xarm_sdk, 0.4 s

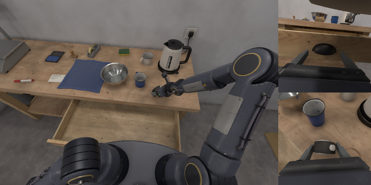R 523 -56 216, 42 41 -81, 70 -72 0, 75. L 88 177 46, 100 0 -9, 0 -100 0, 110. Camera 43 9 883, 56 7 -83, 12 -99 0
right.set_servo_cartesian([522.5, -55.8, 216.5, -179.9, -36.2, 44.1])
right.set_gripper_position(580)
left.set_servo_cartesian([87.6, 177.3, 46.3, 178.9, -85.0, 1.2])
left.set_gripper_position(849)

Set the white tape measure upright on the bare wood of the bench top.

right.set_servo_cartesian([521.5, -56.6, 210.9, -180.0, -36.2, 44.3])
right.set_gripper_position(505)
left.set_servo_cartesian([87.2, 177.5, 45.9, 179.0, -85.1, 1.0])
